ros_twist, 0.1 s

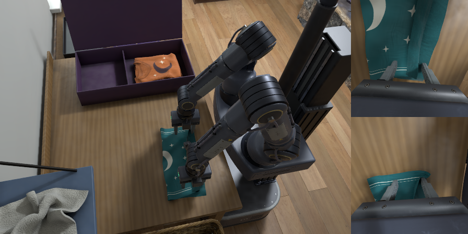R 327 -26 14, -1 1 -100, -100 10 1, 58. L 349 208 14, -1 1 -100, -100 2 1, 62. Base. Camera 530 591 1040, -15 -55 -82, -98 21 3

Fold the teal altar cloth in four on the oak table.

right_twist: {linear: {x: -0.003, y: 0.001, z: -0.005}, angular: {x: -0.02, y: -0.02, z: 0.00}}
right_gripper: {position: 0.062}
left_twist: {linear: {x: -0.008, y: 0.003, z: 0.004}, angular: {x: 0.01, y: -0.05, z: 0.00}}
left_gripper: {position: 0.064}
cmd_vel: {linear: {x: 0.000, y: 0.000}, angular: {z: 0.00}}
